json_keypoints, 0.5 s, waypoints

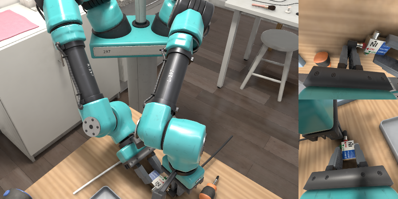R 803 1 24, 66 54 -52, 63 -78 -1, 34. L 838 72 18, 2 2 -100, -78 -62 -3, 8. Camera 1175 -34 647, -73 5 -68, 6 100 0
{"right": {"points": [723.3, -63.6, 86.9, 785.7, 21.9, 24.2, 819.4, -20.0, 23.8]}, "left": {"points": [835.7, 69.2, 138.0, 826.9, 62.8, 17.7, 849.2, 80.4, 18.5]}}

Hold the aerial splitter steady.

{"right": {"points": [726.1, -60.9, 86.5, 799.4, 11.4, 24.0, 812.2, -4.5, 23.9]}, "left": {"points": [830.4, 64.9, 137.1, 821.9, 58.9, 17.1, 838.0, 71.2, 17.0]}}
